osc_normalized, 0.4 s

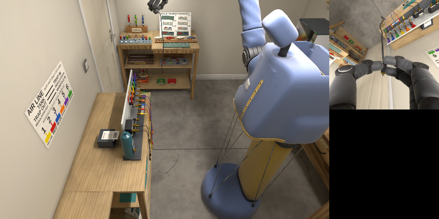R 689 -413 1640, 32 -27 -91, 63 77 0, 1, tips 0 -14 160, 15 7 161, -15 13 162. Base. Camera 657 935 2076, -1 -73 -69, -100 1 0

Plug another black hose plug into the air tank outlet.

[-0.001, -0.001, -0.266, 0.000, 0.000, 0.000, 1.00, 0.000, 0.000, 0.000, 0.000, 0.000, 0.000, 0.000, 0.000, 0.000, 0.000, 0.000, 0.000]
